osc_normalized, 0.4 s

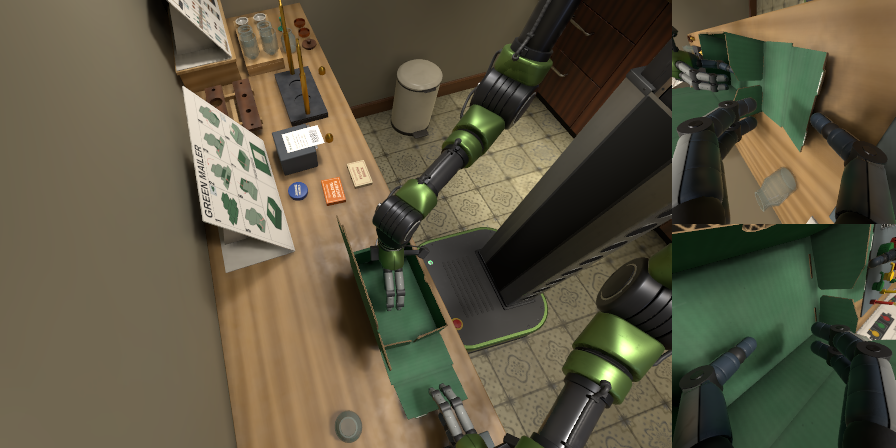R 473 98 823, 13 62 -77, 14 76 63, 60, tips 0 -40 145, 12 38 146, -12 37 146. L 452 347 843, 5 -76 -65, -5 65 -76, 59, tips 0 39 146, 12 -38 147, -12 -38 147. Base. Camera 629 297 1619, -9 -47 -88, -97 25 -4

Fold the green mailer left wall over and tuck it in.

[0.000, 0.000, 0.000, 0.000, 0.000, 0.000, -0.32, 0.000, 0.000, 0.006, 0.000, 0.000, 0.000, 0.000, 0.000, 0.000, -0.019, -0.158, -0.026, -0.140, -0.013, 0.004, 0.06, 0.000, 0.000, 0.000, 0.000, 0.000, 0.000, 0.000, 0.000, 0.000, 0.000, 0.000, 0.000]
